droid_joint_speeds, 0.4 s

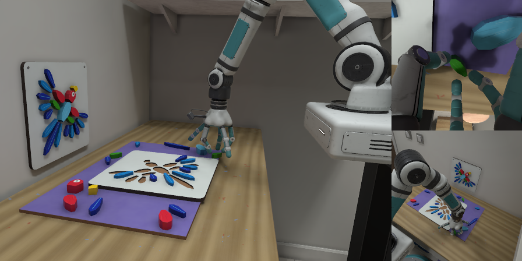R joints 29 31 122 0 27 106, 439 -212 45, 0 0 -100, -70 -71 0, 39, tips 0 -28 147, 113 -37 129, 16 22 146, -16 22 147, -112 -36 129. Torso joints 689. Base. Camera 335 817 350, 17 -96 -23, -98 -18 5

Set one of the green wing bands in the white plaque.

[0.00, 0.08, -0.02, 0.00, -0.06, 0.00, 0.75, 0.000, 0.000, 0.000, 0.000, 0.000, 0.000, 0.000, 0.000, 0.000, 0.000, 0.000, 0.000, 0.000, 0.000, 0.000, 0.000, 0.000, 0.000, 0.000]
